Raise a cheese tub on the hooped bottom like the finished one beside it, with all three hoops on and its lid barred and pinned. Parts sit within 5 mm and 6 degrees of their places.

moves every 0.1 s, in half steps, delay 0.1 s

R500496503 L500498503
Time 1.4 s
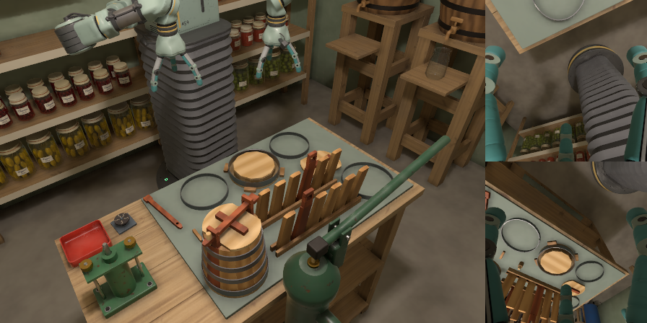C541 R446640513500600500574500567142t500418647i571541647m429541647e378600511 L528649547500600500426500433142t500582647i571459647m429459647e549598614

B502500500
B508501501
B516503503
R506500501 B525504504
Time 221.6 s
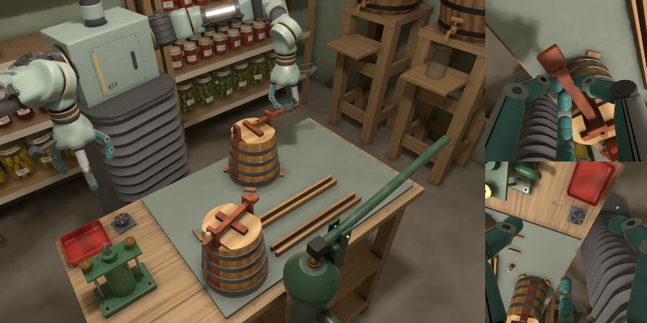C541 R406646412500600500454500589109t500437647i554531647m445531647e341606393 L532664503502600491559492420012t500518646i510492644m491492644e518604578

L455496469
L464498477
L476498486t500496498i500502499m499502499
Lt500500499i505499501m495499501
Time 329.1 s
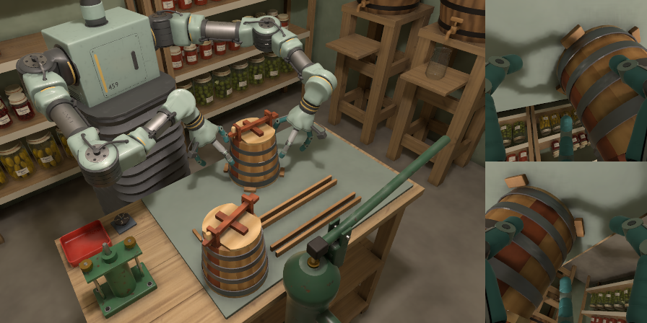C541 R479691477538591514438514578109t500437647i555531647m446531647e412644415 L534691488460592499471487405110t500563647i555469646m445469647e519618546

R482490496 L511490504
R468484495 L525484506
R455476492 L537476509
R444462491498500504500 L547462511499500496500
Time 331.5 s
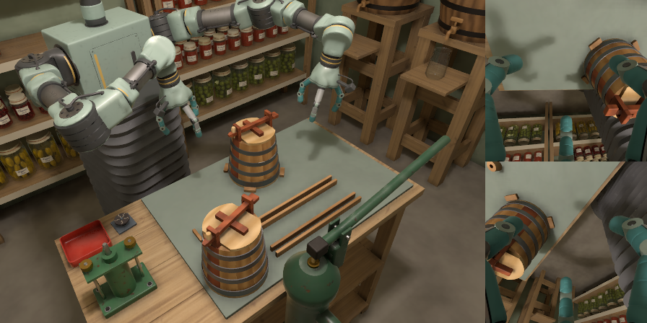C541 R457658473516599505436506577110t500437647i555531647m446531647e413613411 L557659492483599500469495405110t500563647i555469646m445469647e517598544

hold
hold
hold
hold
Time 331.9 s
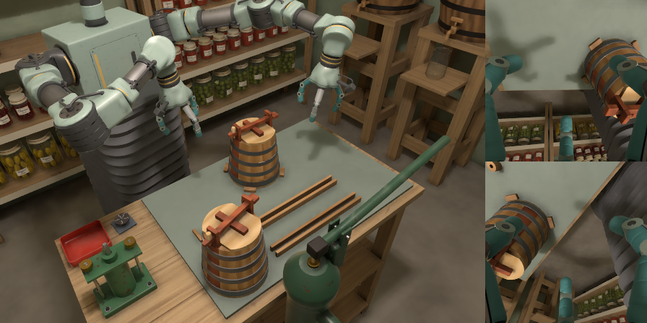C541 R457658473516599505436506577110t500437647i555531647m446531647e413613411 L557659492483599500469495405110t500563647i555469646m445469647e517598544

done
